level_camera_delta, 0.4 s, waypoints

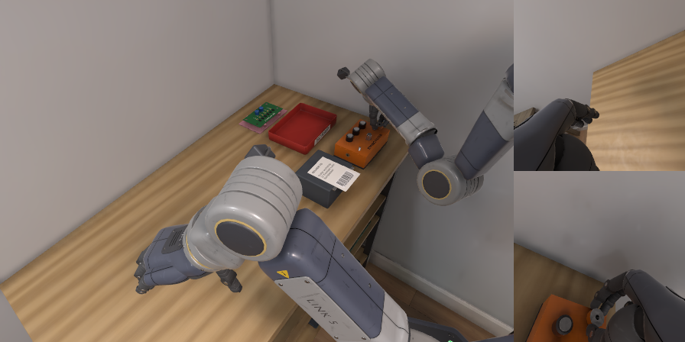R 318 622 783, 1 100 0, 82 0 58, 18, tips 15 32 124, 24 65 125, 6 64 125, -10 40 64, -21 39 58. L -124 420 214, 0 100 0, 96 0 -28, 96, tips 15 12 123, 21 -106 124, 4 -106 125, -13 -107 122, -28 -104 102. Base. Camera 697, -6 71 70, 100 9 0

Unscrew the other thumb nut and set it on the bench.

R501499500500412501484t500510498i499494498m500495498r500500496l501501496 L501500500500500500500 B500500500
